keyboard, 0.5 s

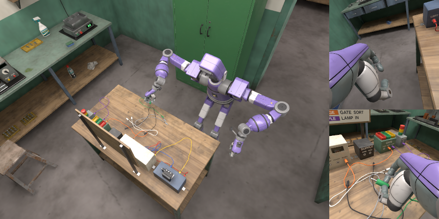R -236 1402 1082, 1 90 -43, -100 0 -2, 0, tips 18 36 105, 19 56 107, 7 45 63, -11 43 56. L 385 1485 641, -24 97 5, 21 0 98, 11, tips 17 -28 106, 18 -66 108, 7 -43 74, -10 -40 66. Base. Camera 2427, -6 81 58, 100 8 0

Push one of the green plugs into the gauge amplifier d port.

R> a20 r95 s5 k18 e7 j1 thumb 0 0 1
